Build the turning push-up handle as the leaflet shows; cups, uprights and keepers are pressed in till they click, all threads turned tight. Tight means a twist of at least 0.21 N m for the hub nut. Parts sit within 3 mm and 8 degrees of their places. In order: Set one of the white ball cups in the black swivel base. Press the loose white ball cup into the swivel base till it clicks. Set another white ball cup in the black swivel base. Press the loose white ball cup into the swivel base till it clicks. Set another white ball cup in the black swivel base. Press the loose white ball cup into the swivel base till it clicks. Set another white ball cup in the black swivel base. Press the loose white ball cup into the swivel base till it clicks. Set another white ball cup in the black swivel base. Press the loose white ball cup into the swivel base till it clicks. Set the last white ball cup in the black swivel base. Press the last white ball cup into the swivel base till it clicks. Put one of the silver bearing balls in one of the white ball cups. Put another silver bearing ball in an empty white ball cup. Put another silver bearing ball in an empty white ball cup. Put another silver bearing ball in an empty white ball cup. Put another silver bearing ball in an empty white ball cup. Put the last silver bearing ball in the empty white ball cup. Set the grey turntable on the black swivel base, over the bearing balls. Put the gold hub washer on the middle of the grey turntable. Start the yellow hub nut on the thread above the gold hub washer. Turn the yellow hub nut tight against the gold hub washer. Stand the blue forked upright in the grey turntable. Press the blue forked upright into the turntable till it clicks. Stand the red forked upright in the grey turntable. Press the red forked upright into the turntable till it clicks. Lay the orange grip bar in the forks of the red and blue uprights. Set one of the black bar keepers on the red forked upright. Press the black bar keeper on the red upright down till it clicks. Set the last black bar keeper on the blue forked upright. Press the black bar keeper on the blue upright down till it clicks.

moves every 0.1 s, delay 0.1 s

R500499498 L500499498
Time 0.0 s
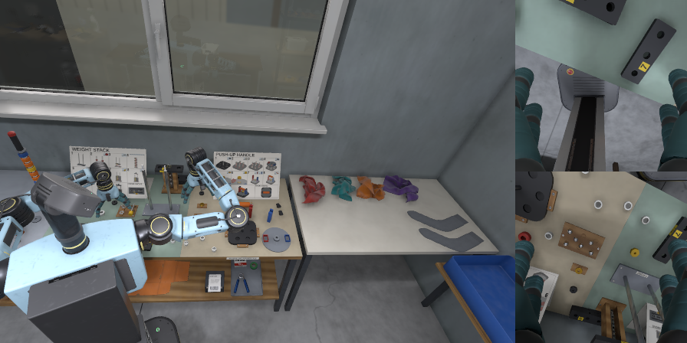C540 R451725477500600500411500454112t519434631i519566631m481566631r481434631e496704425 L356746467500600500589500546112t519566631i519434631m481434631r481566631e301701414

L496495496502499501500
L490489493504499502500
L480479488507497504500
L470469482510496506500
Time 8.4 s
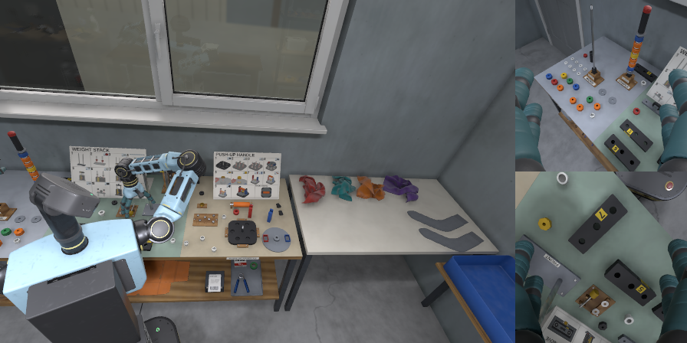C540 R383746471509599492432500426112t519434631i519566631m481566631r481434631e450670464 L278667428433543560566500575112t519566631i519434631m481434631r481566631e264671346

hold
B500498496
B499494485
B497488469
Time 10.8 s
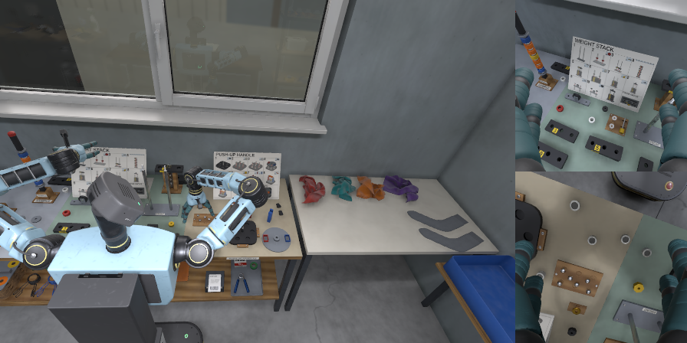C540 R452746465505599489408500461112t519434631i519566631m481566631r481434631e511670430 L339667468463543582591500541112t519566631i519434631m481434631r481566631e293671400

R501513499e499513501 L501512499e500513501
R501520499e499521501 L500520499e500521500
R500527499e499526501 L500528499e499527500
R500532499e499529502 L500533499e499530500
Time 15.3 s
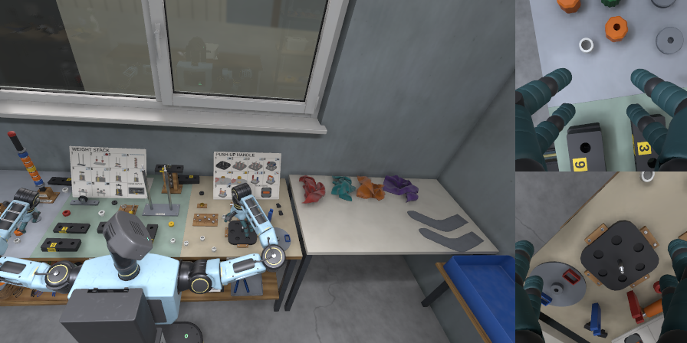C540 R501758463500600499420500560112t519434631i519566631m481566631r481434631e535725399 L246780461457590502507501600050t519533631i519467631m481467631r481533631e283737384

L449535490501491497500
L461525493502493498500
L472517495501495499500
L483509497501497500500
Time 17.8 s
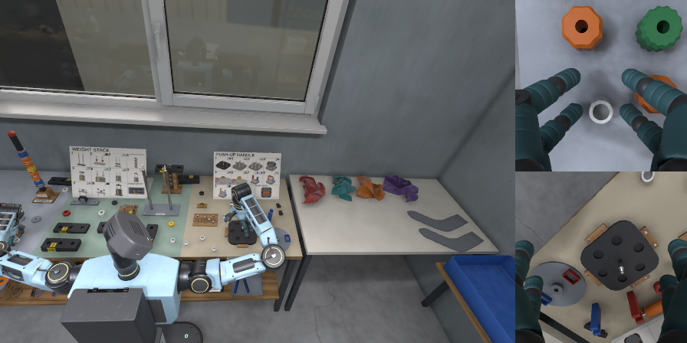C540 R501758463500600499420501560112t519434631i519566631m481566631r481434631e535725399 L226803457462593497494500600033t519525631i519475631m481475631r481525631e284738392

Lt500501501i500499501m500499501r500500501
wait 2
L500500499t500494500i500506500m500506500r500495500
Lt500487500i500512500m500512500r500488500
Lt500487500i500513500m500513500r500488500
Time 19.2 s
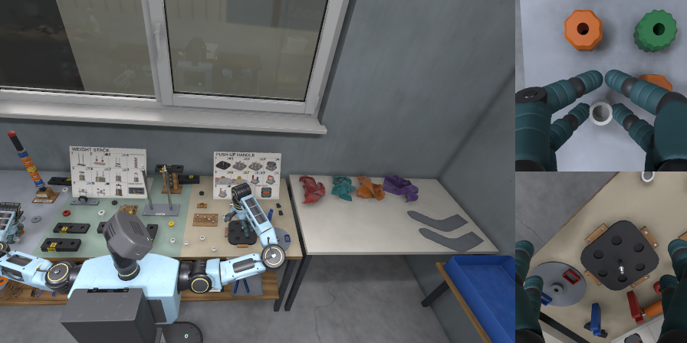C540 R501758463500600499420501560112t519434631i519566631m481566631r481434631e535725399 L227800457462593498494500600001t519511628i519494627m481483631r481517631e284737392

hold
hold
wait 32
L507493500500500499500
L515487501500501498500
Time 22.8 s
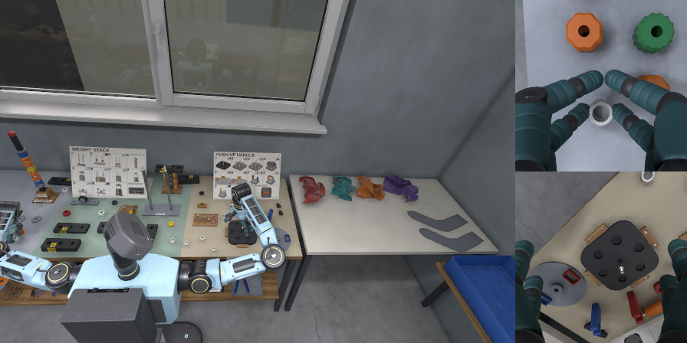C540 R501758463500600499420501560112t519434631i519566631m481566631r481434631e535725399 L226799456462593497494500600000t519511628i519494626m481483631r481517631e284737391

L530484502500502497500
L544485503500502495500
L559487504501503493500
L570489505501503492500
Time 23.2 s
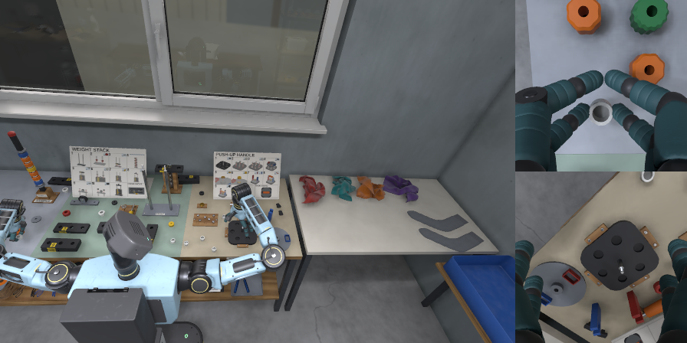C540 R501758463500600499420501560112t519434631i519566631m481566631r481434631e535725399 L234795457465594498495500600000t519511628i519494626m481483631r481517631e284737388

L577489506500504491500
L580490506500504491500
L581491506500504490500
L581491506500504490500
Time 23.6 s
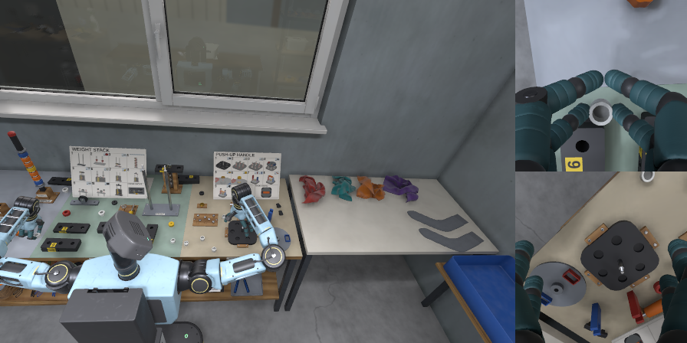C540 R501758463500600499420501560112t519434631i519566631m481566631r481434631e535725399 L260792459473596500500500600000t519511628i519494626m481483631r481517631e283738383

L581491506499505489500
L581491506499505490500
L581491505499504490500
L581491506499504490500e503492519
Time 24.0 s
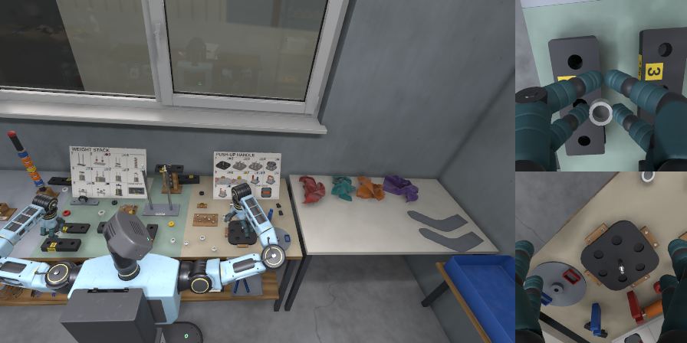C540 R501758463500600499420501560112t519434631i519566631m481566631r481434631e535725399 L282790461482598501504500600000t519511628i519494626m481483631r481517631e283737384

L581492505499504490500e504490523
L579492505499504490500e505488526
L570493504499504491500
L560493504499503492500
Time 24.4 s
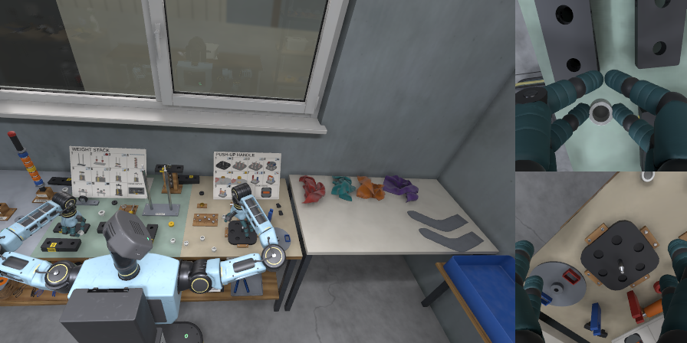C540 R501758463500600499420501560112t519434631i519566631m481566631r481434631e535725399 L307787462491600501509500600000t519511628i519494626m481483631r481517631e284735390

L545495503499502493500
L533496502
L520498501500501496500
L510499500500501498500
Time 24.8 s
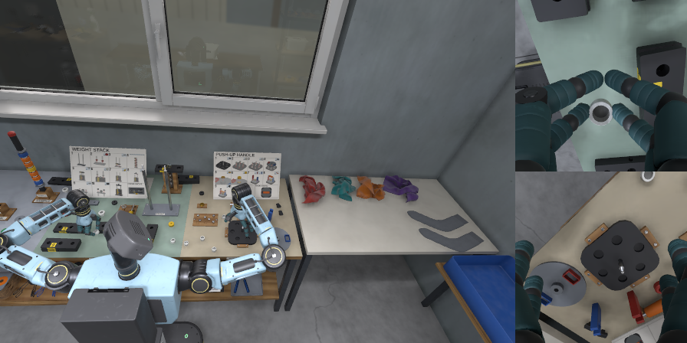C540 R501758463500600499420501560112t519434631i519566631m481566631r481434631e535725399 L324785463498600500511500599000t519511628i519494626m481483631r481517631e286732398

hold
hold
hold
hold
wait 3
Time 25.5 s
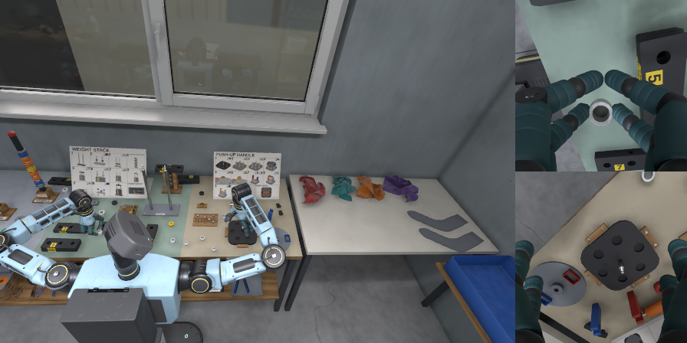C540 R501758463500600499420501560112t519434631i519566631m481566631r481434631e535725399 L326785463500600500512500599000t519511628i519494626m481483631r481517631e286732398

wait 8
B500499500
B500498500
B500496500
B500495500
B500494500
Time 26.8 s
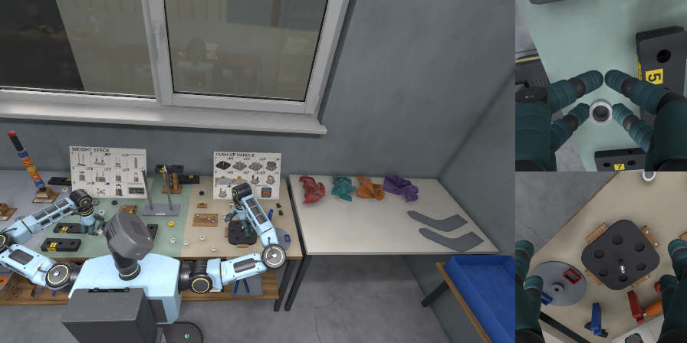C540 R502758463500600499420501560112t519434631i519566631m481566631r481434631e537725399 L327785463500600500512500599000t519511628i519494626m481483631r481517631e288732398

B500494500
B500493500
B500492500
B500491500
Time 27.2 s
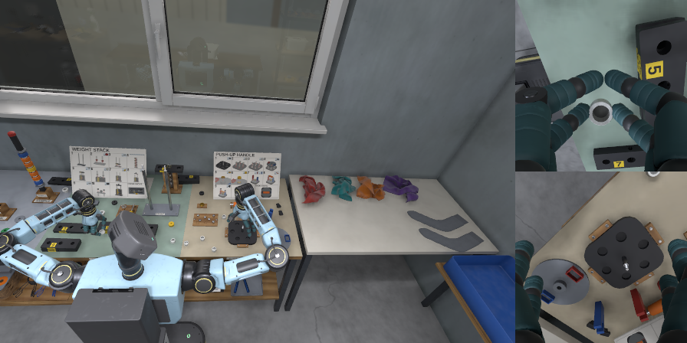C540 R505758463500600499420501560112t519434631i519566631m481566631r481434631e540725399 L330785464500600500512500599000t519511628i519494626m481483631r481517631e291732398

B500490500
B500489500
B501489500
B501490500
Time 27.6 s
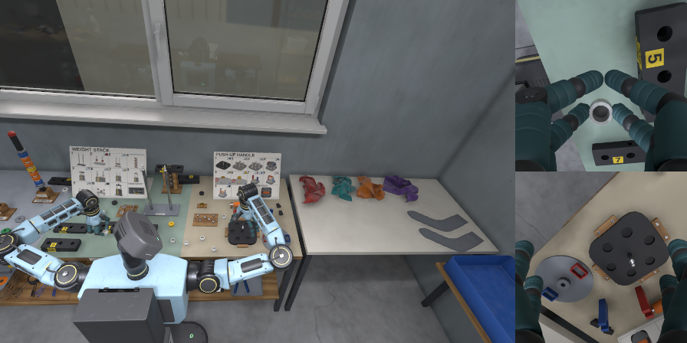C540 R509758463500600499420501560112t519434631i519566631m481566631r481434631e543725399 L334785464500600500512500599000t519511628i519494626m481483631r481517631e294732398

B500490500
B500489500
B500489500
B500490500
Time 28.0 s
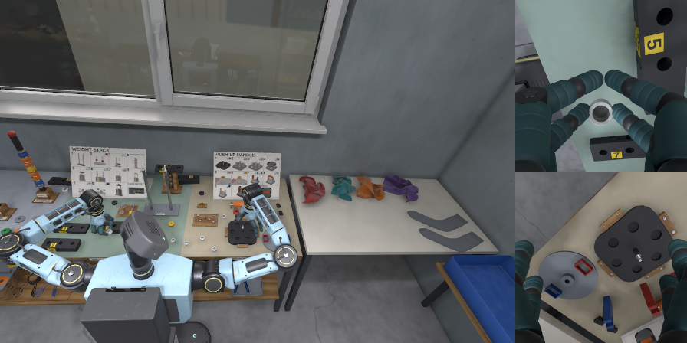C540 R513758464500600499420501560112t519434631i519566631m481566631r481434631e548725399 L338785464500600500512500599000t519511628i519494626m481483631r481517631e298732399

R500500499 B500490501
B500491501
B500491500
B500492499
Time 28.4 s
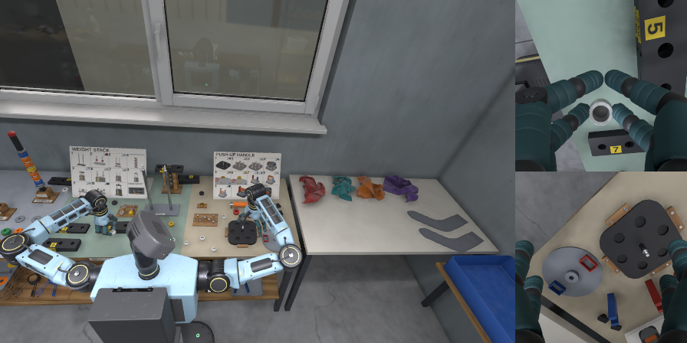C540 R518758464500600499420501560112t519434631i519566631m481566631r481434631e553725400 L343785464500600500512500599000t519511628i519494626m481483631r481517631e304732399

B500493500
B500494500
B501495500
B501496500
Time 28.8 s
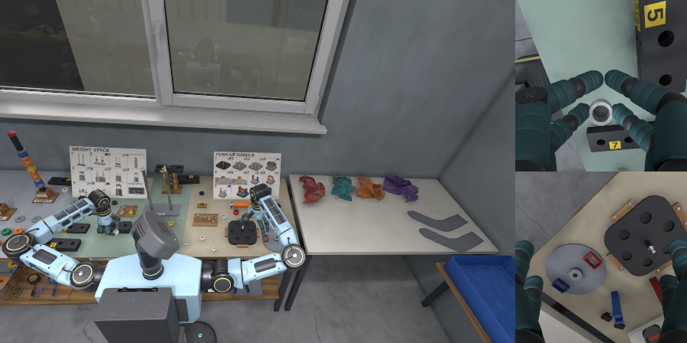C540 R521758464500600499420501560112t519434631i519566631m481566631r481434631e555725400 L346785465500600500512500599000t519511628i519494626m481483631r481517631e306732399

B500497500
hold
L500499498 B500498500
B500494500
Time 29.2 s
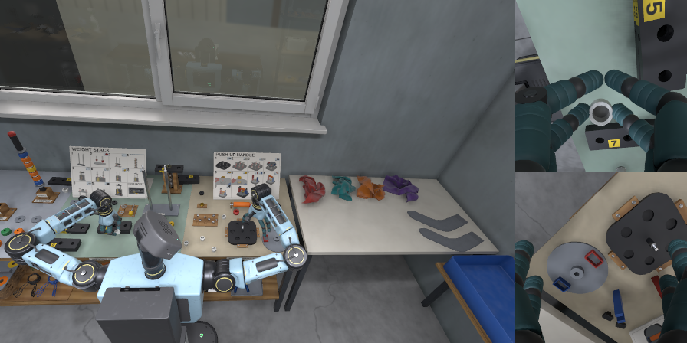C540 R522758464500600499420501560112t519434631i519566631m481566631r481434631e556725400 L347785465500600500512500599000t519511628i519494626m481483631r481517631e307732399

B500486500
B500477501
B501467501
B501458500
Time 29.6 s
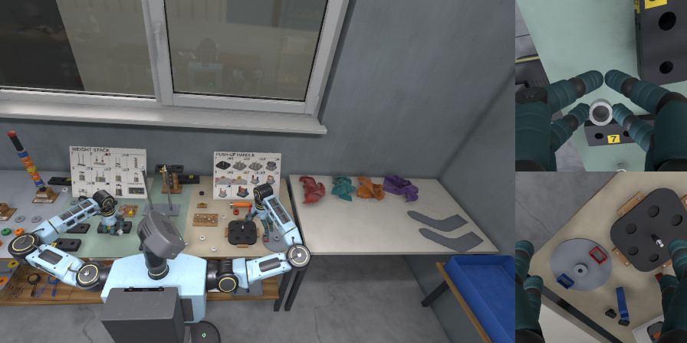C540 R528758465501600499420501560112t519434631i519566631m481566631r481434631e565726401 L353785465500600500512500599000t519511628i519494626m481483631r481517631e316732400

B501451500
B501445501
B501440501
B501436500
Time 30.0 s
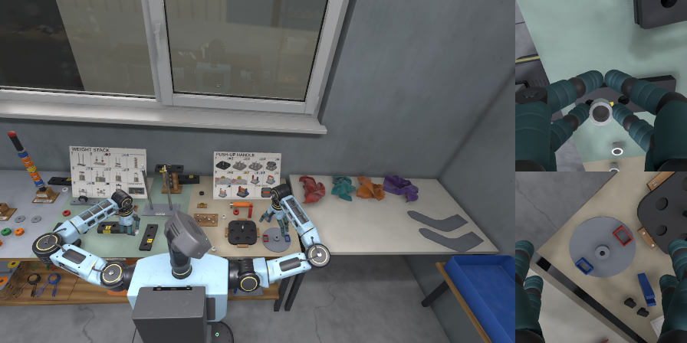C540 R550758467500600499420501560112t519434631i519566631m481566631r481434631e588725403 L375785467500600500512500599000t519511628i519494626m481483631r481517631e339732401

B501433500
B501432501
B501432501
B501433500
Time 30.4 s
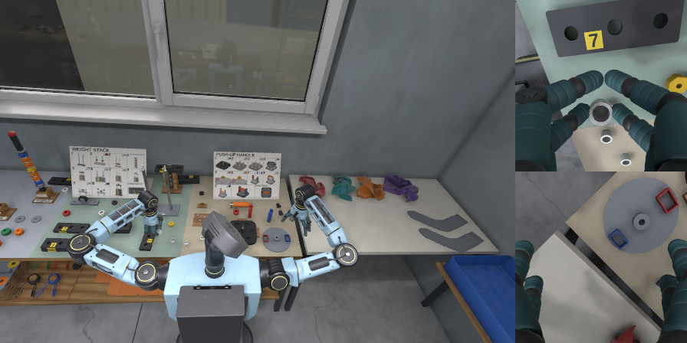C540 R579758469500600499420501560112t519434631i519566631m481566631r481434631e617725405 L404785469500600500512500599000t519511628i519494626m481483631r481517631e368732403

B501436500
B501441501
B501446501
B501452500
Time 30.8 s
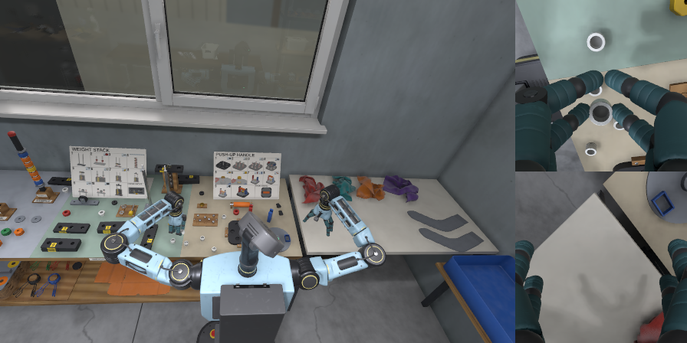C540 R606758471500600499420500560112t519434631i519566631m481566631r481434631e643725408 L431785471500600500511500599000t519511628i519494626m481483631r481517631e394732405

B501459500
B500468500
B500477500
B500486500
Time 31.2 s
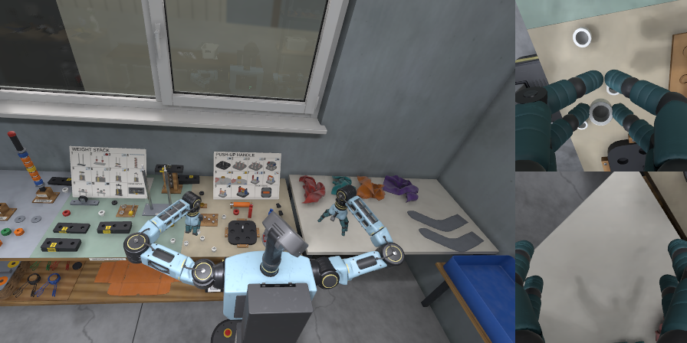C540 R623758473500600499420500560112t519434631i519566631m481566631r481434631e658725409 L447785472499600500512500599000t519511628i519494626m481483631r481517631e409732406

hold
hold
hold
hold
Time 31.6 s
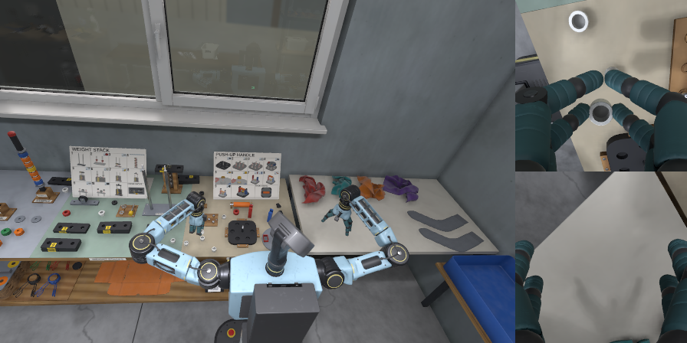C540 R624758473500600499420501560112t519434631i519566631m481566631r481434631e659725409 L449785472500600500511500599000t519511628i519494626m481483631r481517631e410732406

hold
hold
hold
hold
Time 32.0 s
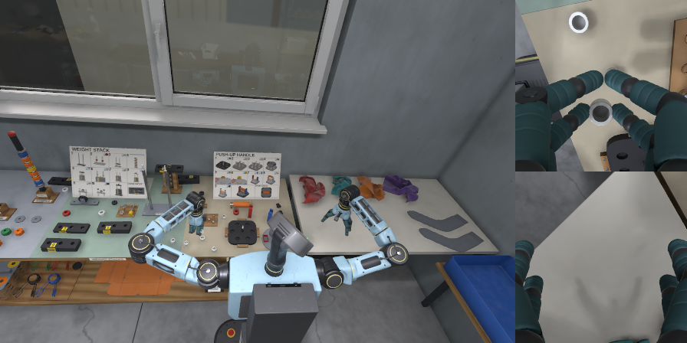C540 R624758473500600499420501560112t519434631i519566631m481566631r481434631e659725409 L449785472500600500511500599000t519511628i519494626m481483631r481517631e410732406

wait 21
L509500500500502501500
L520500502501505503500
L535501504501509506500
L547501506502512508500
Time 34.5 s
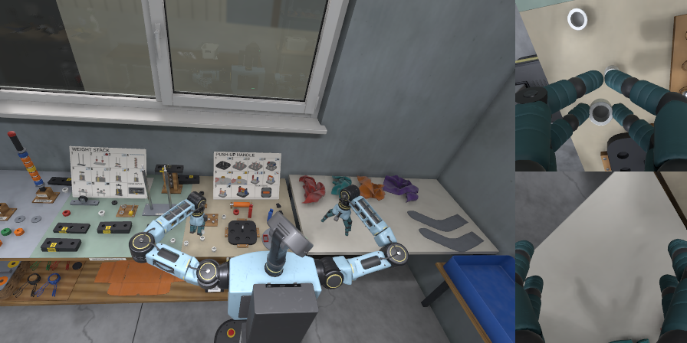C540 R624758473500600499420501560112t519434631i519566631m481566631r481434631e659725409 L452785472498600500514500599000t519511628i519494626m481483631r481517631e411731410

L559502508502516509500
L568503509503518510500e532486555
L574503509504519511500e542484560
L576503509505520511500e551484560
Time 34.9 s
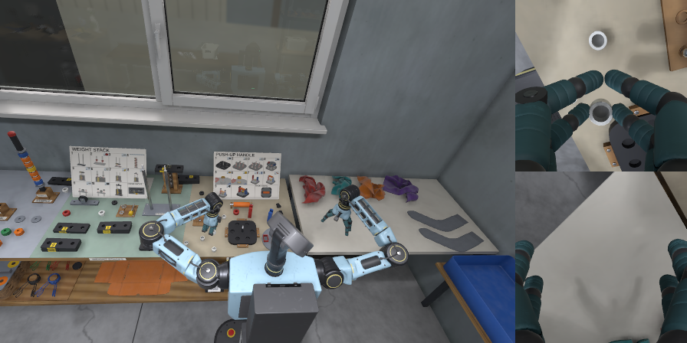C540 R624758473500600499420501560112t519434631i519566631m481566631r481434631e659725409 L468786475489599503528500596000t519511628i519494626m481483631r481517631e417728421

L577503508506520511500e558486557
L576503508506520511500
L576505508507520510500
L572507508507520509500
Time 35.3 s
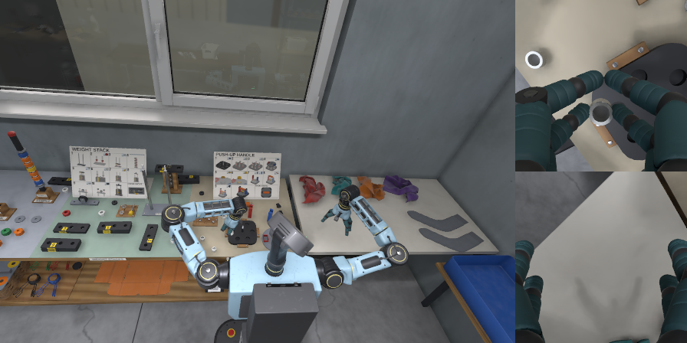C540 R625758473500600499420501560112t519434631i519566631m481566631r481434631e659725409 L491787477478597512548500588000t519511628i519494626m481483631r481517631e434723440

L561515507507517507500
L546521505505513505500
L527524503
L513522501502504501500
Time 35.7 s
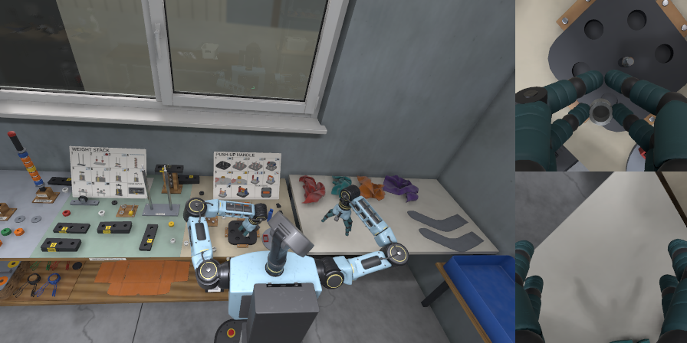C540 R625758473500600499420501560112t519434631i519566631m481566631r481434631e659725409 L513792480472593523565500576000t519511628i519494626m481483631r481517631e456724451

L504515500
hold
hold
hold
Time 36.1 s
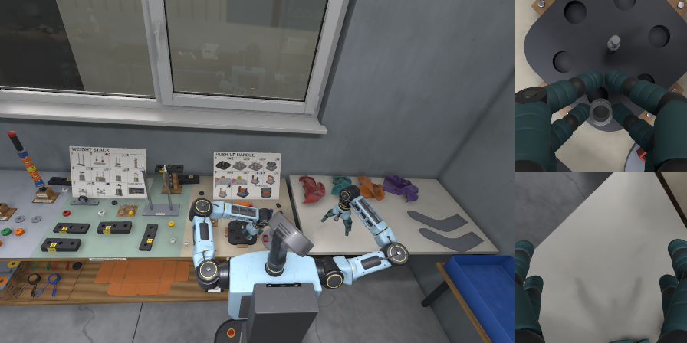C540 R625758473500600499420501560112t519434631i519566631m481566631r481434631e659725409 L515796480472593525566500575000t519511628i519494626m481483631r481517631e458726452

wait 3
L498500499
hold
L498500499
hold
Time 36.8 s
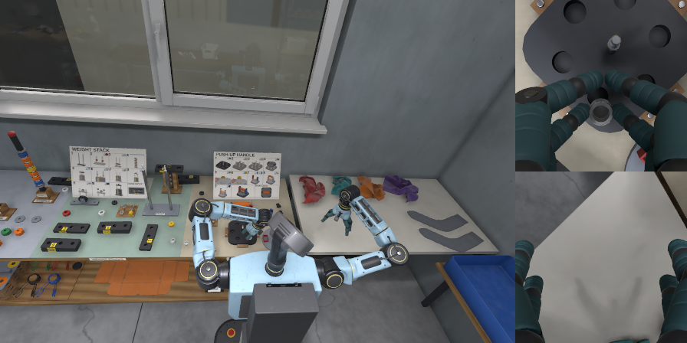C540 R625758473500600499420500560112t519434631i519566631m481566631r481434631e659725409 L515797480472593525566500575000t519511628i519494626m481483631r481517631e458726452

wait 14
L496501500
L493502502
L491504502
L492505502
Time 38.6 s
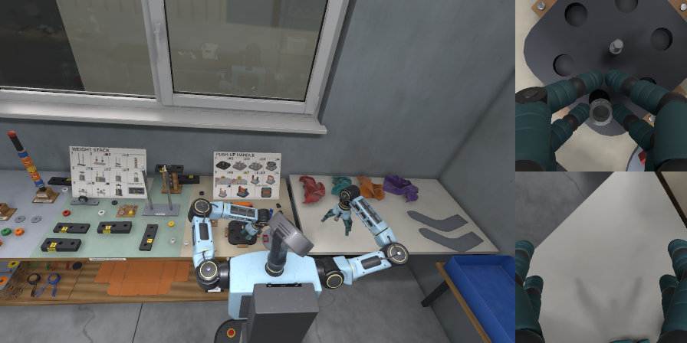C540 R625758473500600499420500560112t519434631i519566631m481566631r481434631e659725409 L513797481472593525566500575000t519511628i519494626m481483631r481517631e456726451

L495505501
L498505500
L499505499
L499506499
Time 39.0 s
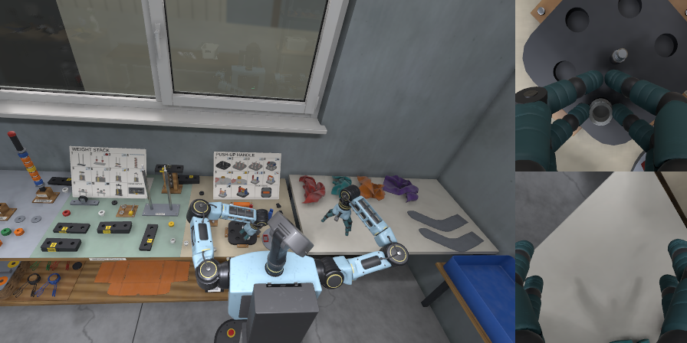C540 R625758473500600499420500560112t519434631i519566631m481566631r481434631e659725409 L512799481472593525566500575000t519511628i519494626m481483631r481517631e456727451

hold
hold
hold
hold
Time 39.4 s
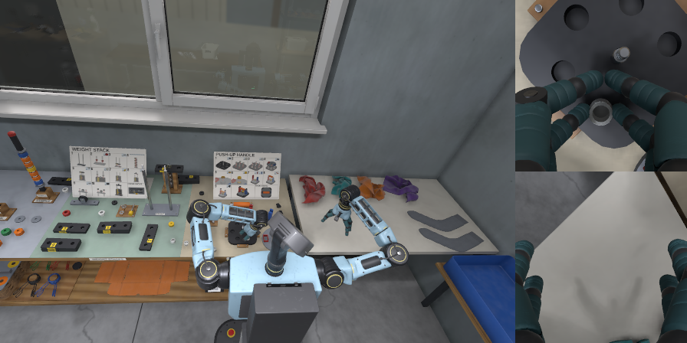C540 R625758473500600499420500560112t519434631i519566631m481566631r481434631e659725409 L512800481472593525566500575000t519511628i519494626m481483631r481517631e456728451

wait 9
Li500499501m500511496r500489496
Lt500504501i500494502m500506497r500494497
Lt500509503i500487504m500498500r500502500
Lt500511503i500485504m500495500r500505500
Lm500495501r500505501
Lr500504500
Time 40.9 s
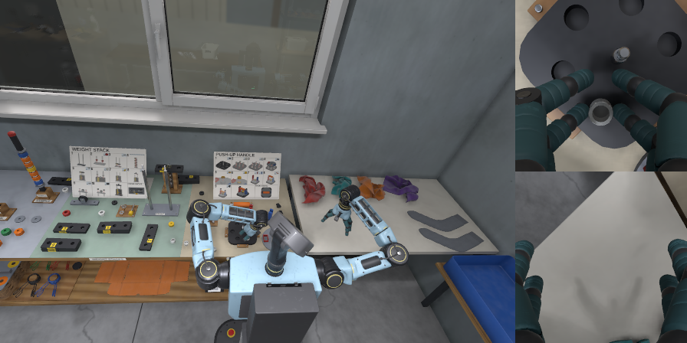C540 R625758473500600499420501560112t519434631i519566631m481566631r481434631e659725409 L512800481472593525566500575018t519518631i519484630m481480631r481519631e456728451

Lr500502500
hold
L500499499
L500498499
L500494499
L499488499
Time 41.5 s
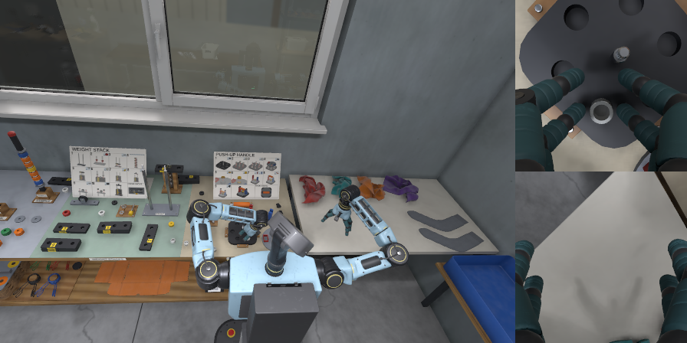C540 R625758473500600499420501560112t519434631i519566631m481566631r481434631e659725409 L512800481472593525566500575028t519522631i519478631m481477631r481523631e456728451

L499485499
L499488499
hold
L499497499
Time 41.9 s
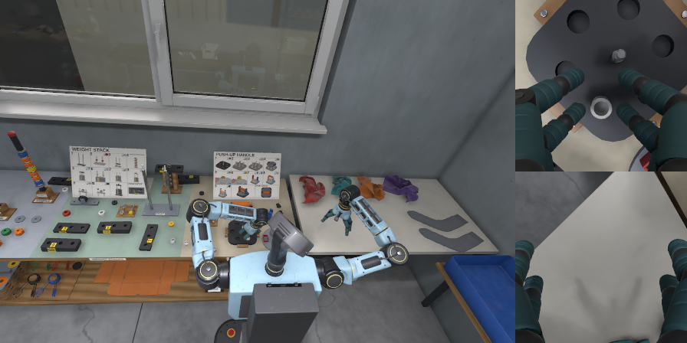C540 R625758473500600499420500560112t519434631i519566631m481566631r481434631e659725409 L513796481472593525566499575028t519522631i519478631m481477631r481523631e455726451

hold
hold
L500500499t500496500i500504500m500505500r500496500
L500501499t500494500i500511500m500511500r500489500
L500502499t500494500i500505500m500506500r500489500
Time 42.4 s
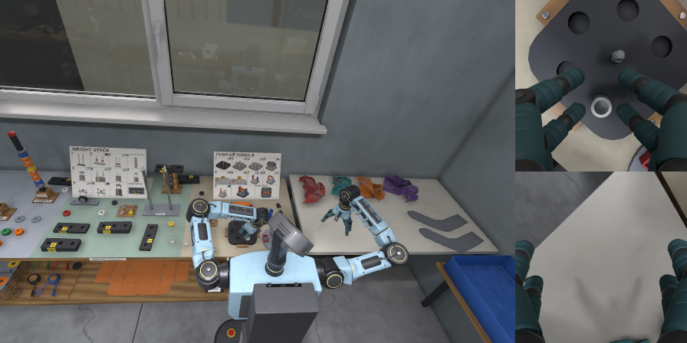C540 R625758473500600499420501560112t519434631i519566631m481566631r481434631e659725409 L513796481472593525566500575024t519520631i519480631m481479632r481521631e456726451

L500503499t500494500i500505500m500506500r500495500
L499503499t500498499m500502499
L499503499t500492497i500513495m500514495r500489495
L499504499t500497500i500503500m500503500r500498500
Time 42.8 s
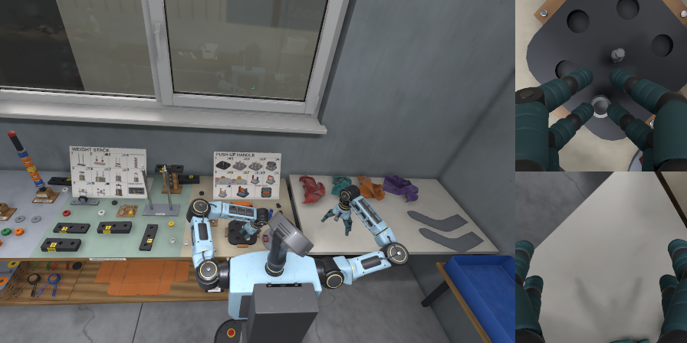C540 R625758473500600499420501560112t519434631i519566631m481566631r481434631e659725409 L513797481472593525566500575011t519514631i519486631m481487631r481513631e456726451

L499506499t500493498i500510496m500510496r500489496
L500508499t500502501i500497501m500497501r500503501
L500510499t500502501i500496502m500496502r500504502
L500510499
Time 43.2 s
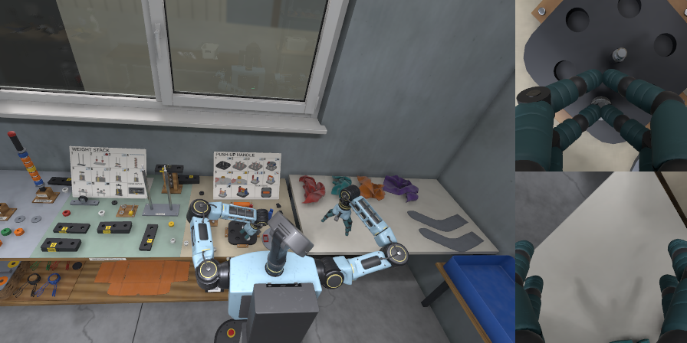C540 R625758473500600499420500560112t519434631i519566631m481566631r481434631e659725409 L513799481472593525566500575001t519510630i519492629m481493629r481507629e456727451

L499512499m500495502
L499512499m500494503r500506503
L499513499500500500500m500492503r500507503
Lm500491504r500509504
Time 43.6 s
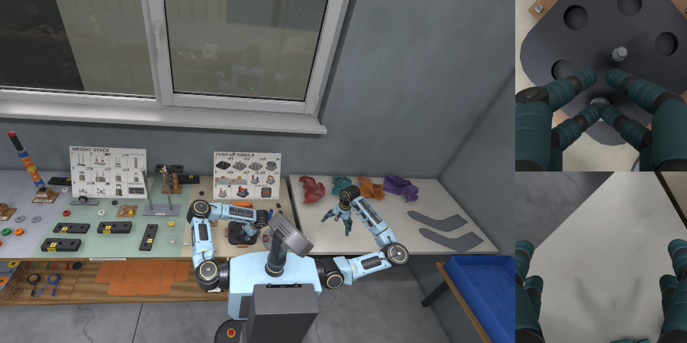C540 R625758473500600500420500560112t519434631i519566631m481566631r481434631e659725409 L513800481473593526566499575006t519511631i519489631m481494629r481506628e456728451

L499511499m500490504r500510505
L498506499m500489505r500512506
L498499499m500487505r500514506
L498493499m500486505r500515506
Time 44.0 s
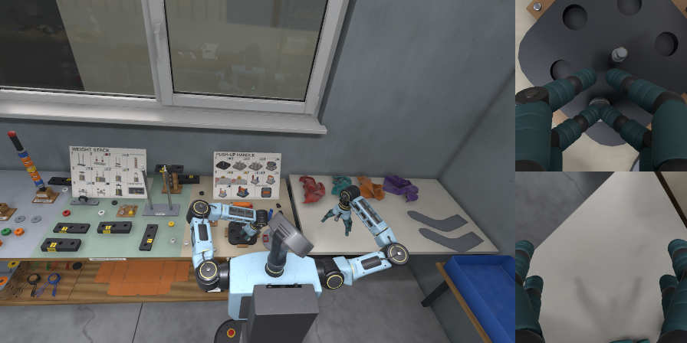C540 R625758473500600499420500560112t519434631i519566631m481566631r481434631e659725409 L513800481473593525566499575006t519511631i519489631m481494629r481506628e456728451

L498487499m500484506r500517507e502491499
L499487499m500484505r500517506e502490499
Lm500494502r500506502
Lm500505498r500495498
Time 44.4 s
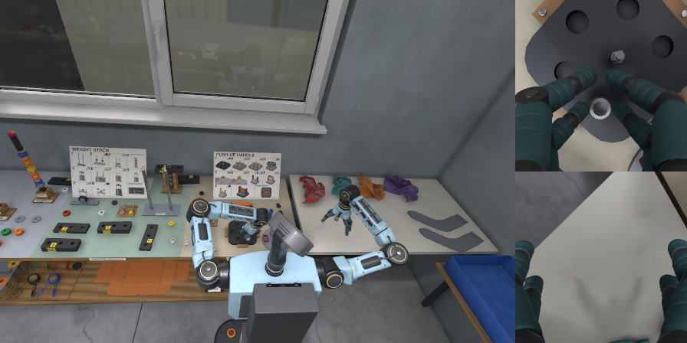C540 R625758473500600499420501560112t519434631i519566631m481566631r481434631e659725409 L513796481472593525566499575006t519511631i519489631m481479634r481521635e456726451

Lm500508497r500492497
Lm500507498r500492497
hold
L499498499t500506500i500494500m500496499r500504499
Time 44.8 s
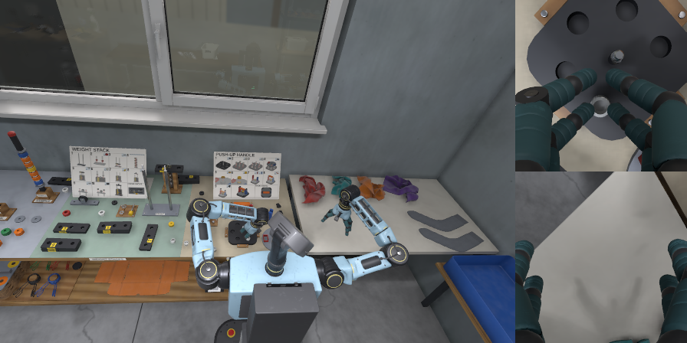C540 R625758473500600499420501560112t519434631i519566631m481566631r481434631e659725409 L513796481472593526566499575006t519511631i519489631m481487632r481513631e456725451

L499489499t500518500i500482500m500483500r500517500
L496479498500501499500t500520500i500480500m500480500r500520500
L486469496497503497500
L471466494494507493500
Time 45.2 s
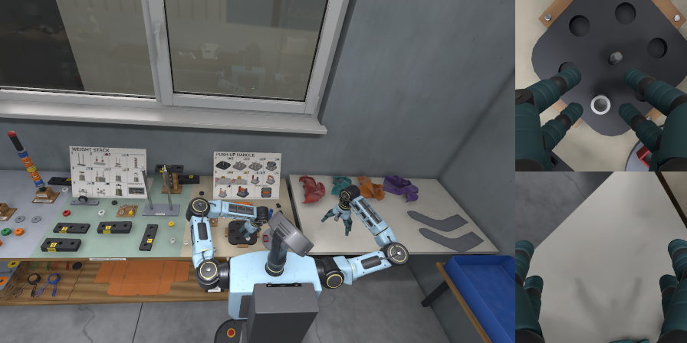C540 R625758473500600499420500560112t519434631i519566631m481566631r481434631e659725409 L512791481473593525567499574044t519531631i519470632m481470632r481530632e454723450

L450476491489512489500
L433491488485517486500
L421506486482520485500
L417514485480522484500
